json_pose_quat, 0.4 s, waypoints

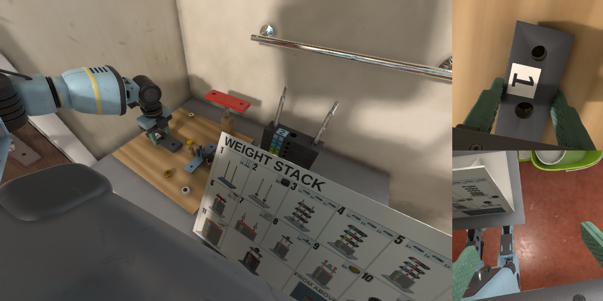R 281 -291 368, -1 0 -100, 0 -100 0, 110. L 502 493 36, 0 8 -100, 99 -13 -1, 50. Base. Head 27 48. Camera 176 37 512, 60 30 -74, 45 -89 0
{"right": {"position": [0.281, -0.291, 0.368], "rotation": [0.002, -1.000, 0.000, 0.003], "gripper": 0.110}, "left": {"position": [0.502, 0.493, 0.036], "rotation": [0.027, -0.752, -0.658, -0.027], "gripper": 0.050}, "base": [0.000, 0.000, 0.000], "head": [0.471, 0.838]}

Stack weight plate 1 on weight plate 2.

{"right": {"position": [0.280, -0.292, 0.368], "rotation": [0.002, -1.000, 0.000, 0.002]}, "left": {"position": [0.515, 0.422, 0.162], "rotation": [0.025, -0.752, -0.658, -0.028], "gripper": 0.040}, "base": [0.000, 0.000, -0.001], "head": [0.470, 0.837]}
